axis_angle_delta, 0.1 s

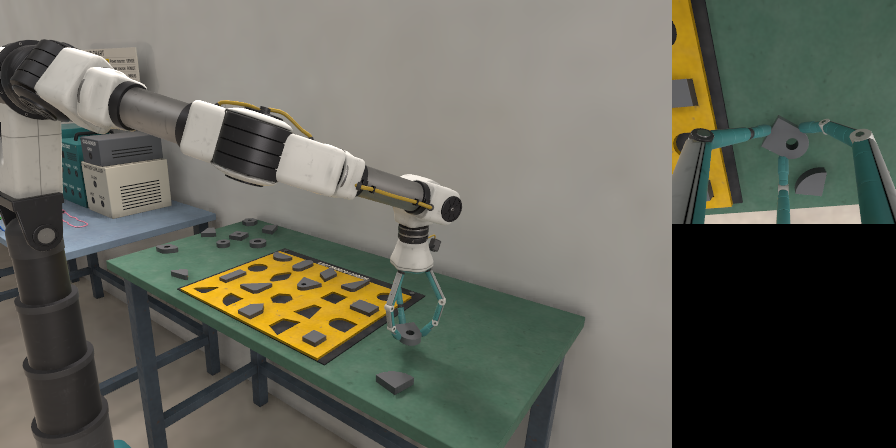R 460 -654 53, 0 0 -100, -58 -82 0, 46, tips 0 -26 197, 27 15 198, -27 14 198. Base. Camera -311 -1096 572, 73 61 -31, 64 -77 0

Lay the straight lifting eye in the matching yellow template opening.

position: -0.3 2.9 0.1; rotation: 0.00 0.00 -1.00 25.5; gripper: 3.0; thumb: 0.0 2.0 -0.5; index: -3.7 -1.7 -1.4; middle: 3.7 -1.7 -1.4
base: 0.0 0.0 0.0
